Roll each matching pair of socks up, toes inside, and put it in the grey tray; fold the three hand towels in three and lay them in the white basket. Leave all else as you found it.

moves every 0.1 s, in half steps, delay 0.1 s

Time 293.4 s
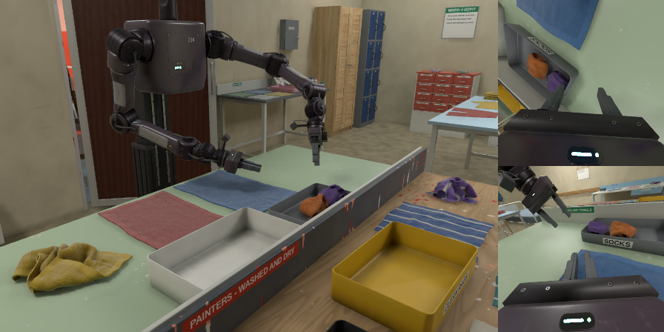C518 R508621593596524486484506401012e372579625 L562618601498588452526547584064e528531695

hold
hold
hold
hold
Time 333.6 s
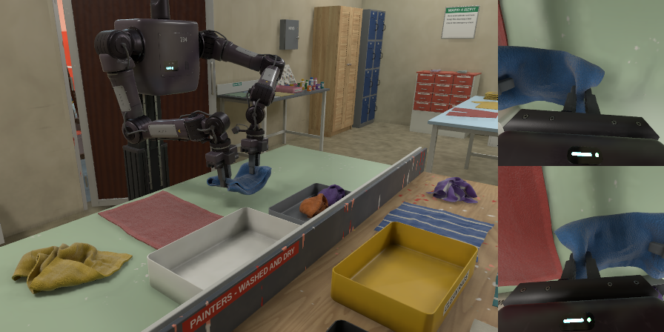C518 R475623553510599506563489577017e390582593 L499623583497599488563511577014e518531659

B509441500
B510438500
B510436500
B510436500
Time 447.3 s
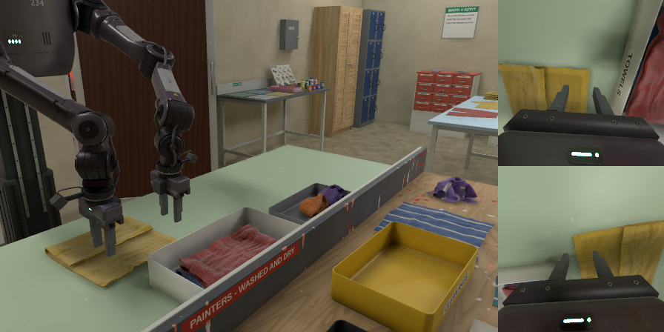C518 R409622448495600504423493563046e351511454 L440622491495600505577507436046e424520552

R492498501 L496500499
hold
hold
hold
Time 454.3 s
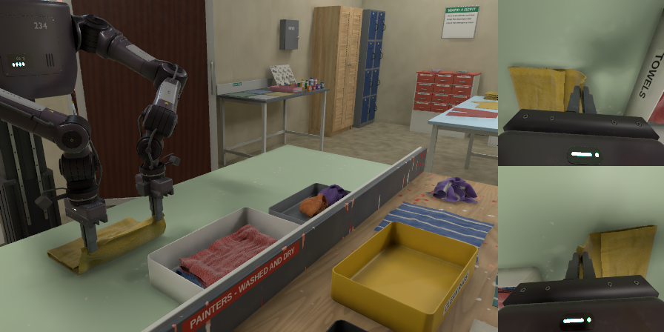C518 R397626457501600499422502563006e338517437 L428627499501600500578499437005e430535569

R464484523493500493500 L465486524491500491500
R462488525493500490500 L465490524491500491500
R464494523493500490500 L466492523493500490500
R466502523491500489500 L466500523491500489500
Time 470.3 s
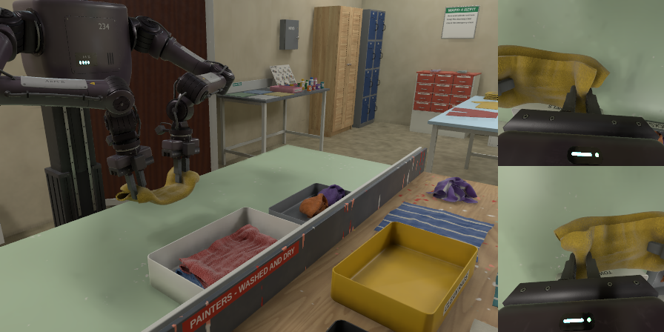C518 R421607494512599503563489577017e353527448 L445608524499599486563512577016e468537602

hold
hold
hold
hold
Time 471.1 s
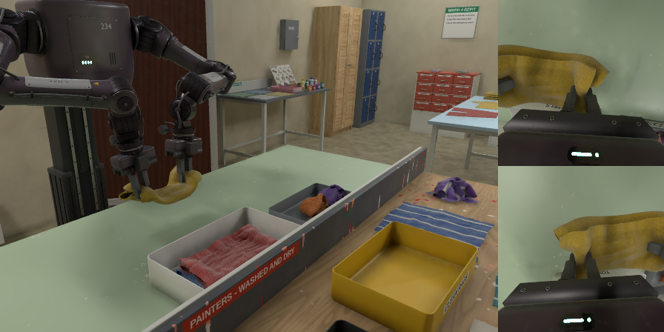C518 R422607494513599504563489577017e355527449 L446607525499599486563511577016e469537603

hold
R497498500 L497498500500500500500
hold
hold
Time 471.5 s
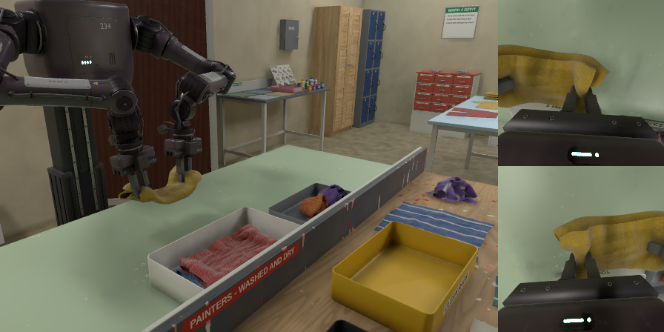C518 R421607494513599504563489577017e355527449 L445607524499599486563512577016e469537603

hold
R505498494 L506498495
R515496483e511482495 L516496485e509484484
R527494473e516470495 L529494474e517470473
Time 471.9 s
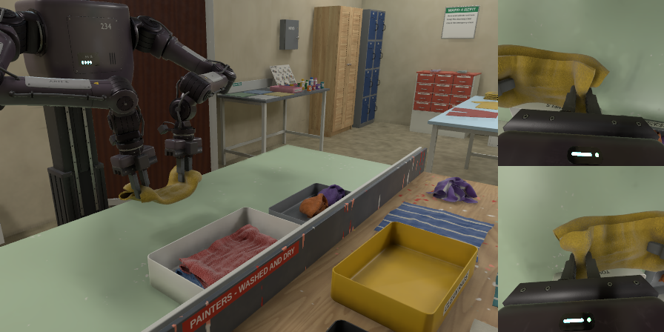C518 R422607494513599504563489577017e355527449 L446607524499599486563512577016e469537603

R537492465500500497500e517478497 L539492464498500499500e521458468
R542492459e514486501 L544490460e520454462
R543490457 L545490458e517452460
R543492457498500499500 L546490457500500497500e511460461
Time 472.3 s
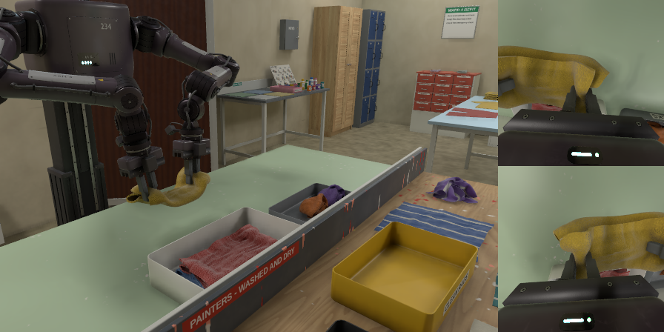C518 R430606486514599504563488577017e358522448 L454606516499599485563512577016e473529597

R545492458 L548492458498500496500e504474461
R545494458500500497500 L547494460
R545496458 L547494460
R545496458498502499500 L547496460
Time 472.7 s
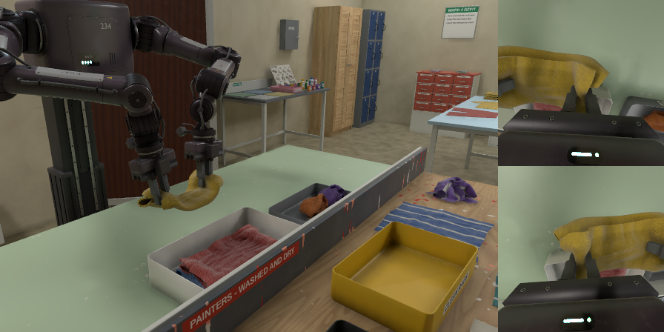C518 R441605477515599504562488577017e363520449 L465605507500599485563512577016e475523589

R545496458 L547498460498498499500
R545498458498500499500 L548498461
R545498461 L548498461
R545498461 L547498462
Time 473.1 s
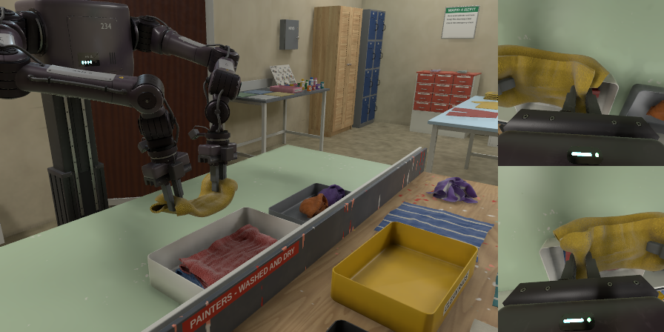C518 R451605467515599503563488577017e370519452 L475605497500599484563513577016e473521581

R545500461 L547498462
R545502461 L549500464
R545500461 L549500464500500497504
R543500464 L545500466
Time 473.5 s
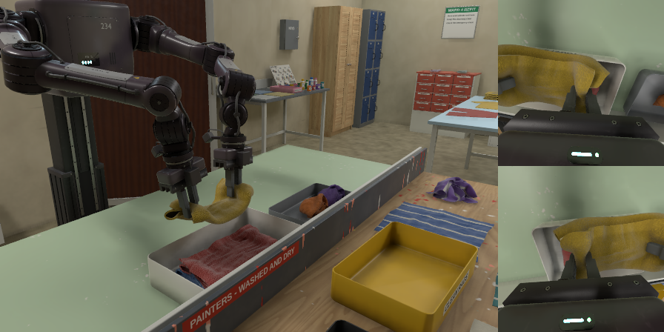C518 R462605459515599503563488577017e379518459 L486605488500599484563513577016e469519570

R537502470 L537502473
R524502480 L527500480
R514496488 L517496490
L504496501
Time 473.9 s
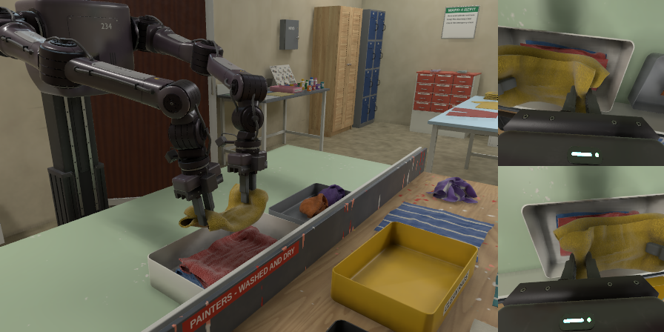C518 R471606452515599504562487577017e392516471 L495606481500599484563512577015e460517555

R493494503
hold
hold
hold
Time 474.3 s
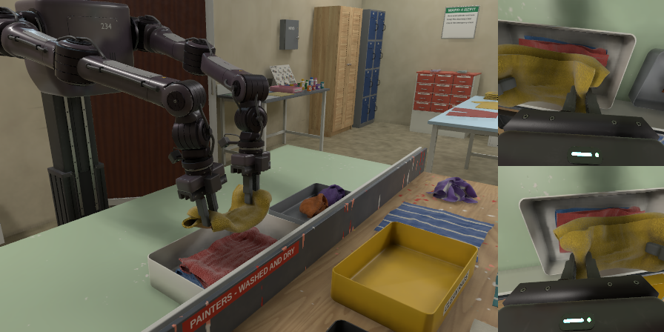C518 R473606450516599503563488577017e396516477 L497606480501599484563512577015e456516551

hold
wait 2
R489500505e498504496 L493500510e488502489
R489510505e498514496 L493510510e488514489
R488526503e502532504 L494524508e490530490
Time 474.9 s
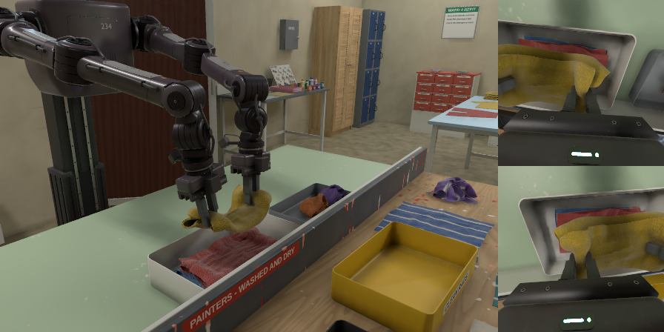C518 R473606451516599503563488577017e395516476 L497606480500599484563512577015e456516551

R489540505e508546513 L493540510e488542489
R491550506e512552524 L494550508e478548482
R491550506e514552525 L494548508e477548481
R490542503e508548516 L493542510e487546488
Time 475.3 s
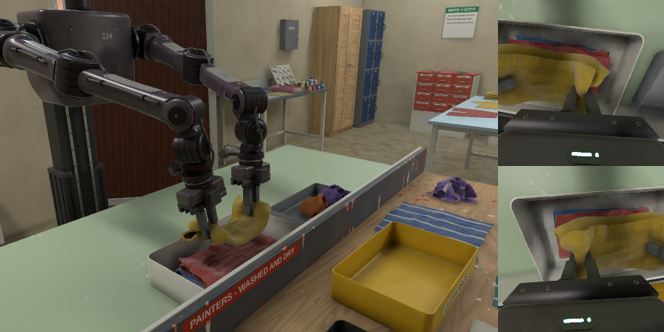C518 R473615451516599503563488577017e396524476 L497615480500599484563512577016e454525549

R490536503e504544508 L493538510e495544496
R489536505e502546504 L491538509e498544499
R489540505e503548507 L493538510e497544498
R489536505e500544500 L493534510e502542501
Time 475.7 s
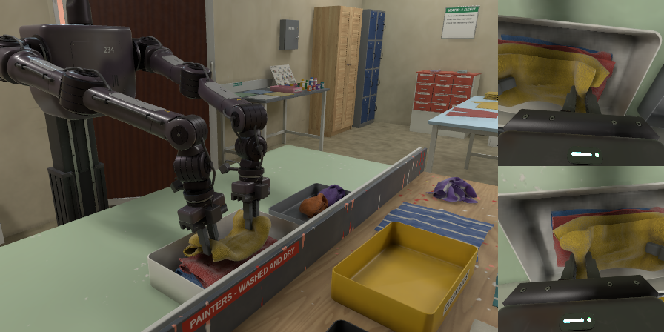C518 R473625450516599503563488577017e396534477 L497626480501599484563512577015e453535548

R491522506e494536491 L493522510e511534508
R491506506e497516498
Re501504508
hold
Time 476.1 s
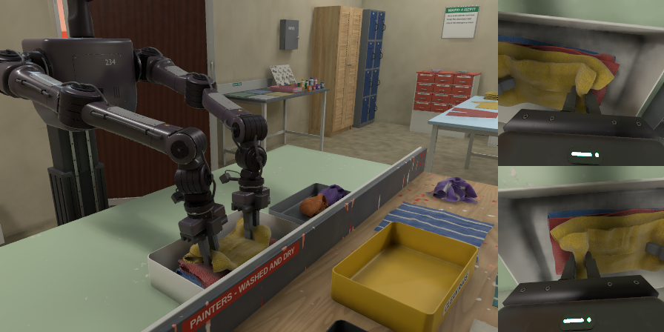C518 R473632450516599503563488577017e395541475 L497631480501599484563512577015e457542551

hold
hold
R487498501500500500540 L496498512500500500540
R484496495500500500540 L500498517500500500540
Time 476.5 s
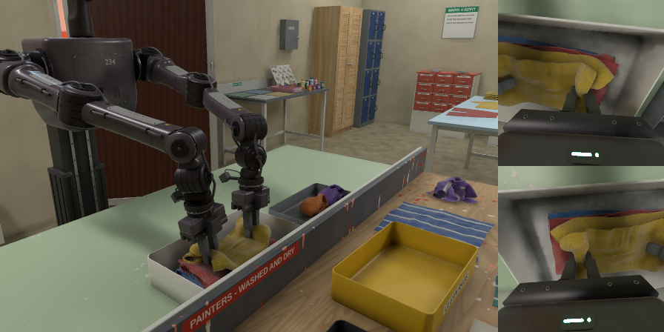C518 R473631451516599503563488577017e395541475 L497631480501599484563512577015e457542551

R478496489498500499540 L507496525500500500540
R473496483497502500540 L512496528501500498540
R471496482499502502540 L512496528501498498540
R478496486500500500540 L507496525500500500535
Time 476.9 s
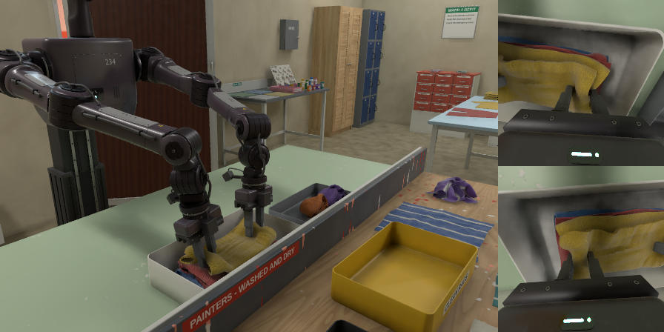C518 R470631448516599502563488577032e391541469 L499631483501599484563512577041e460542555

R483496490500500500530 L506498522
R485498494 L503498517
R488498496 L499496512
R488498499 L497496510
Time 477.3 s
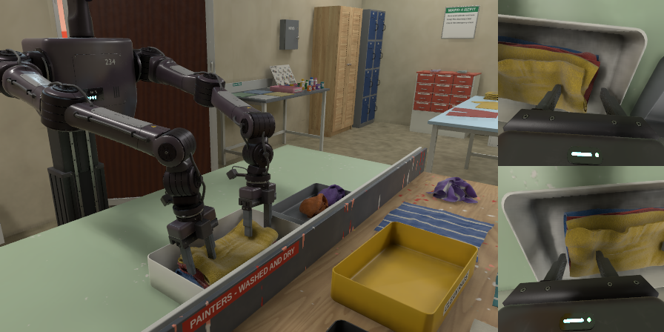C518 R467631445516599502563488577059e389540466 L502631486500599484563512577076e463542559

hold
hold
hold
hold
hold
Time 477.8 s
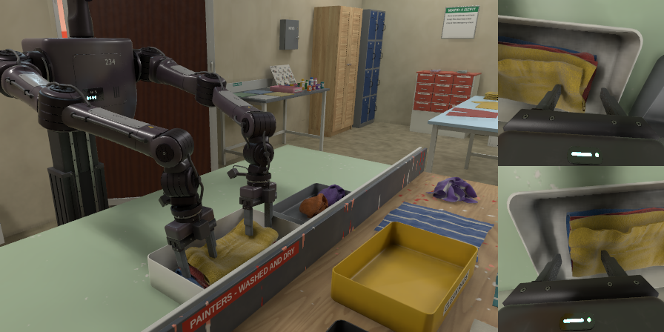C518 R467631444516599502563488577076e388540466 L502631487500599484563512577076e464542559

hold
R493498503500500500495 L495500506500500500495
R492500501 L496502509
R489504502501500498495 L495504511500500500495
R489504502 L496504512
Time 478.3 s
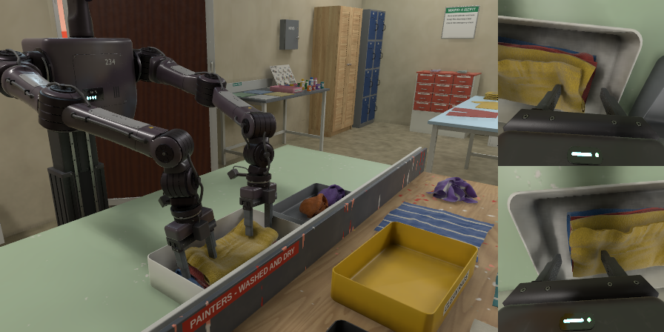C518 R466631444516599503563488577076e388540466 L502631487500599484563512577075e464542559

R487504501500500500495 L496504512500500500495
R486504499500500500495 L496504512
R486502499 L497502515
R486498499500500500495 L497500515
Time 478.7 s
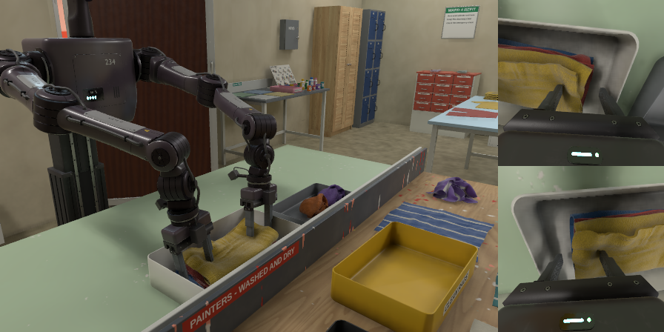C518 R465633443516599503563487577071e386541464 L502633489500599484563512577071e465543561

R486496499 L497498515
R486498499500500500495 L497498515500500500495
R486498499 L498498516
R487498498500500500495 L498498513500500500495
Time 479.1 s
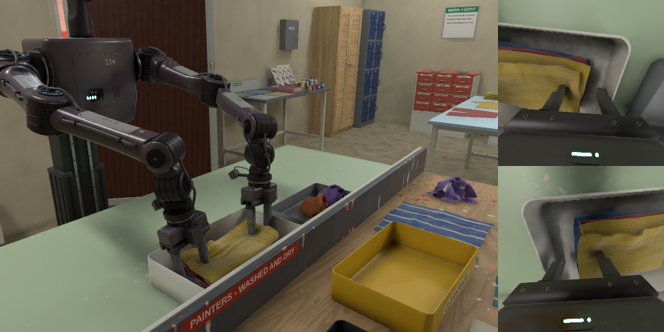C518 R463632442516599503563487577061e384541461 L503633491500599484563512577061e467543564

R485498497 L499498514
R486498499500500500495 L497498515501500498495
R486498499 L498498516
R488498499500500500495 L498498513500500500495
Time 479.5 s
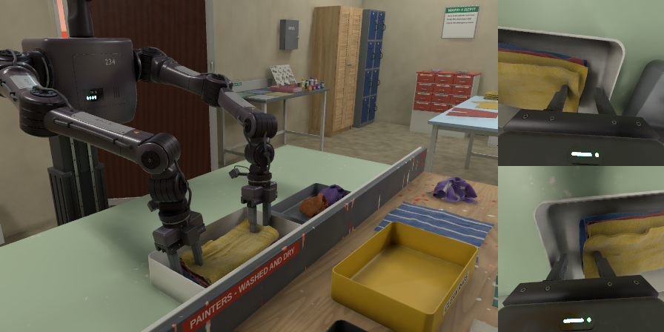C518 R460632441516599503563487577051e381542459 L503633493501599484563512577051e468543567

R490498500 L499500512
R492498501500500500495 L497500508500500500495
L498498506
R496498502500500500495 L499498504500500500495
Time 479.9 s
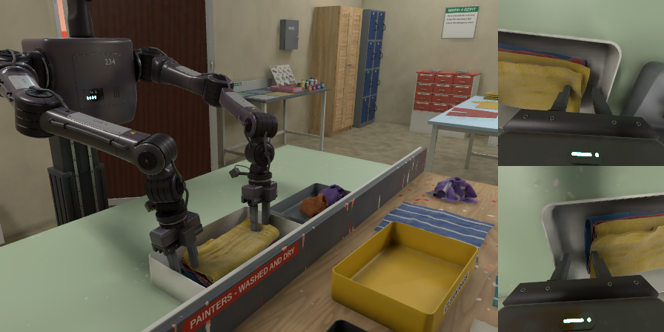C518 R459633440516599503563487577041e379542458 L503633495501599484563512577042e469544569

L498498503
R498498503500500500495 L496498505500500500495
hold
R498498503498500499494 L498498503500500500495
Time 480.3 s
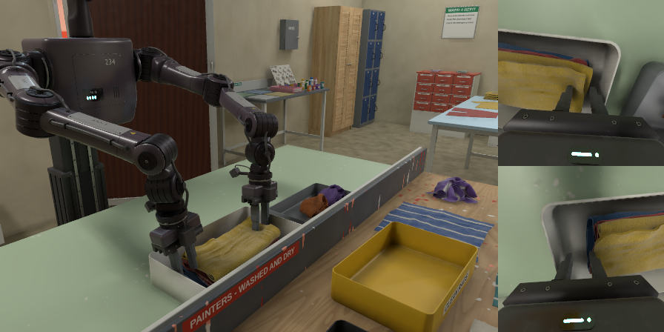C518 R459633440516599503563487577032e380542458 L503633495501599484563512577032e469544569

hold
L496498502500500500497
hold
hold
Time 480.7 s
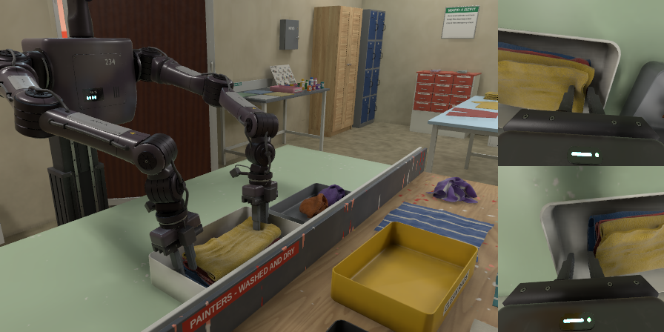C518 R459633440516599503563487577026e379542458 L503633495500599484563512577025e469544569

hold
R496494502 L496494505
R496484502e513490512 L496484505e492484487
R496470502e513474512 L498472503e492470484
R495460504e513462512 L496460502e492460484
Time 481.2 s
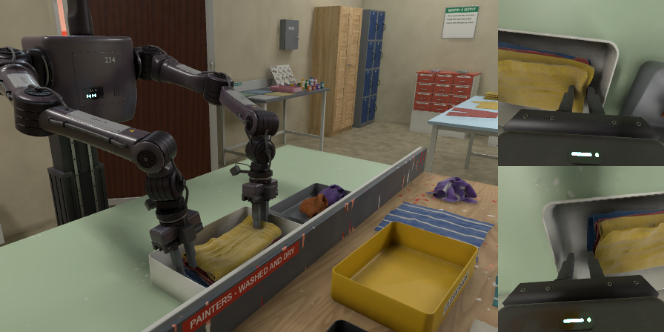C518 R460630440516599503563487577026e379541458 L503630495500599484563512577024e469542569

R494452505e511458508 L495450504e494456488
R495442504e510452507 L496440505e497450490
R496444502e511452508 L496446505e495452489
R496450502e513454509 L496450502e495454486
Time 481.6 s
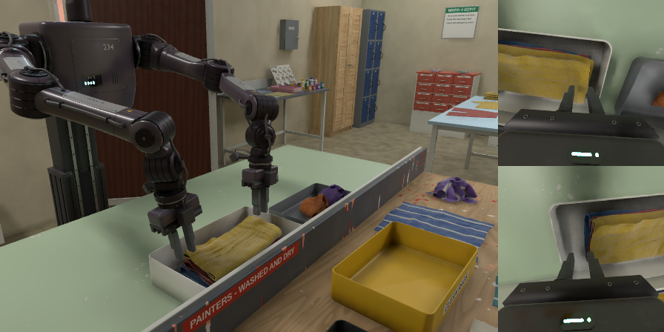C518 R459619440516599503563487577026e379531457 L503619495500599484563512577024e469532569

R496456502e515458511 L496456502e493458485
R496454502e513458509 L495456504e492458487
R496456505e512458511 L495456504e492458487
R496452505e513456509 L496452505e493456485
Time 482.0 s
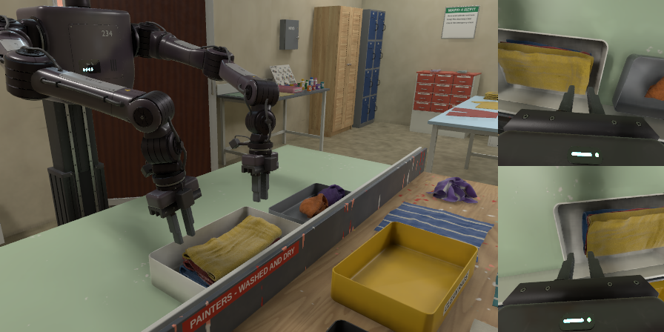C518 R459609440516599503563487577026e379521457 L503609495500599484563512577024e470522570

R495454504e513458512 L496454505e493456485
R496454502e513458512 L498454503e493456485
R495456504e513458512 L496456502e492458484
R495462504e515460513 L495462504e490460483
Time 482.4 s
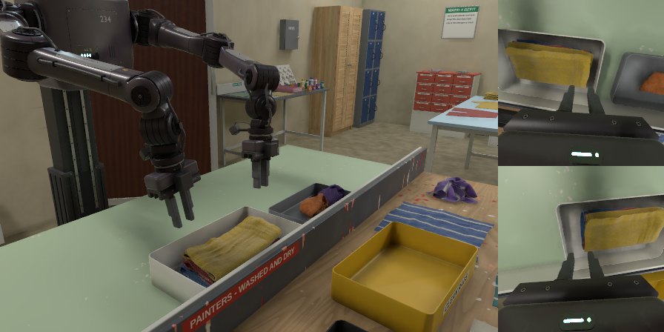C518 R459599440516599503563487577026e379511457 L503599495500599484563512577024e470512570

R496474502e517470515 L495474504e490470483
hold
R495496504 L496496505
hold
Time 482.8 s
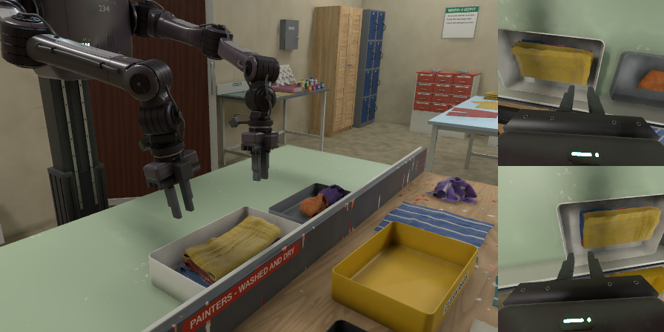C518 R459595440516599503563487577026e379504458 L503595495500599484563512577024e469506569

hold
hold
R485494511500500500540 L486494512500500500540
R475494521500500500540 L475494521500500500540
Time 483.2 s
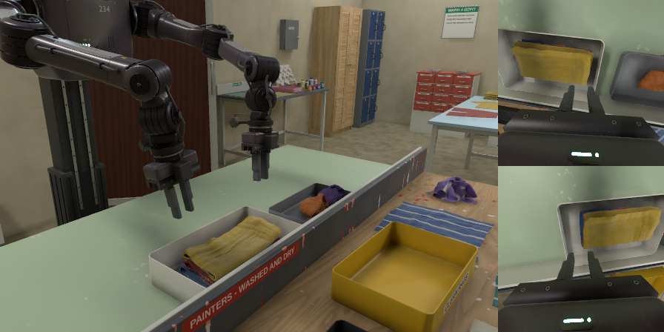C518 R459595441516599503563487577026e379505458 L503595495500599484563512577024e469506569

R459494532500500500540 L461494533500500500540
R448494541500500500540 L448494541500500500540
R443492545500500500540 L442492547500500500540
R442490547500500500540 L442492547500500500540
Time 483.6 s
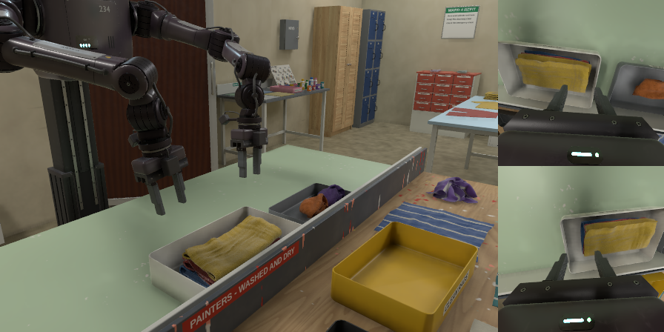C518 R450594448516599503563488577059e369506451 L494594502501599484563512577058e473508581

R442492547502500501540e455500480 L440494548500500500540e509502549
R443492548502498501529 L442492547500500500540
R443494548 L443492548500500500538
R442494547500500500500 L440494548
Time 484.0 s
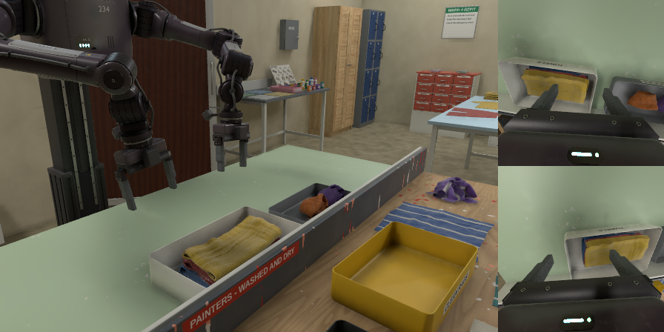C518 R438592458516599503562488577110e357506446 L482593512501599484563512577094e476509594

R442492547 L440492548
R440492548 L442492547
R440492548 L442492547
R443492545e469496495 L442494547
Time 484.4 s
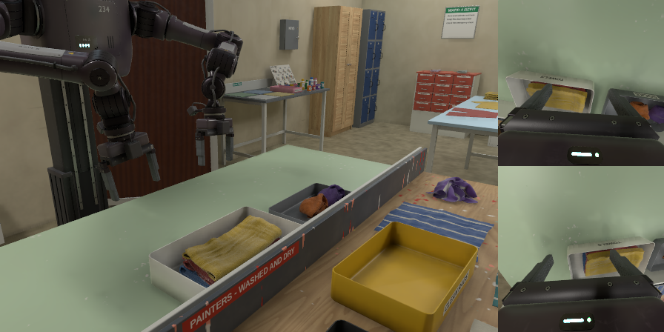C518 R425591468516599503563488577110e346507444 L469591522501599484563512577110e476510605

R447494543e474494496 L447494543
R453494538 L455494539
R466496530 L466496530
R480496518 L477496518
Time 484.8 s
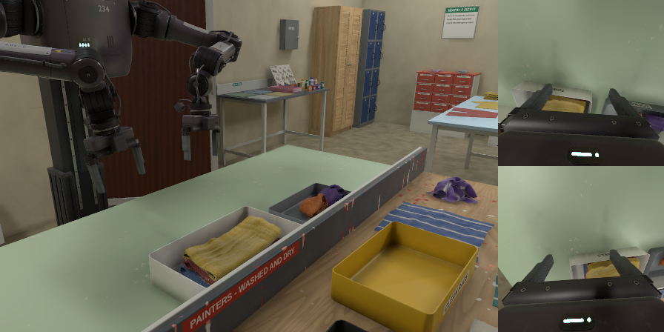C518 R414590477516599503563488577110e339507443 L458590531501599484563512577110e475510612

R490498507 L489498509
hold
hold
hold
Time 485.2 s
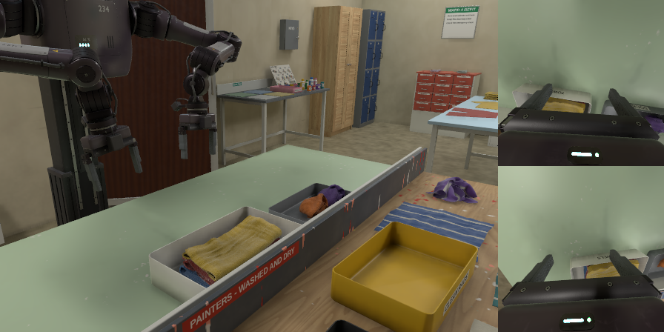C518 R412590478516599503563488577110e337507443 L457590533501599484563512577110e475510614

R498498503
hold
hold
hold
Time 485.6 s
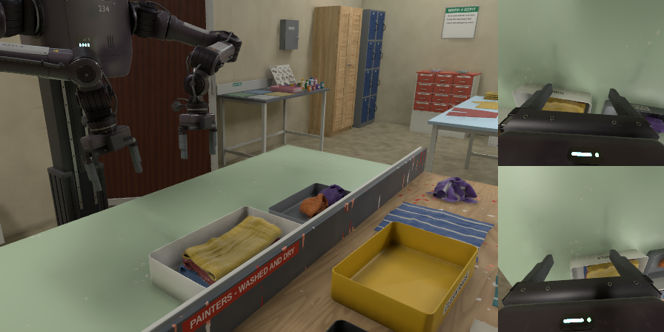C518 R412590478516599503563488577110e337507443 L457590533501599484563512577110e475510614

hold
hold
hold
hold
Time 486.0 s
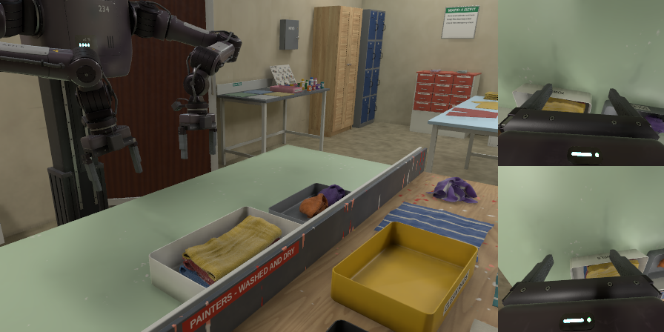C518 R412590478516599503563488577110e337507443 L457590533501599484563512577110e475510614

hold
hold
hold
hold
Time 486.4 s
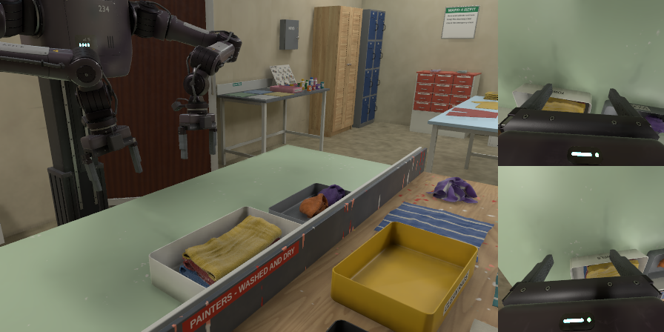C518 R412590478516599503563488577110e337507443 L457590533501599484563512577110e475510614

done
